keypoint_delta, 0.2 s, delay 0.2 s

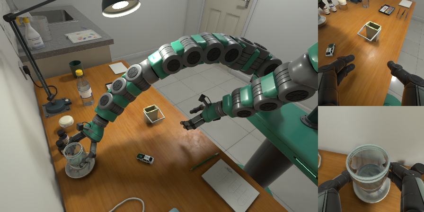R -293 586 340, -52 56 -64, -78 -1 62, 60, tips 0 -42 145, 12 34 146, -12 36 147. L 156 532 511, -62 71 34, 48 0 87, 75, tips 0 46 145, 12 -45 147, -12 -45 146. Camera 1415, 3 67 74, 100 -4 0

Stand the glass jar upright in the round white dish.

R500511500488501509511501491t500532492i500476494m500475494 L500500500t500500500i500500500m500500500
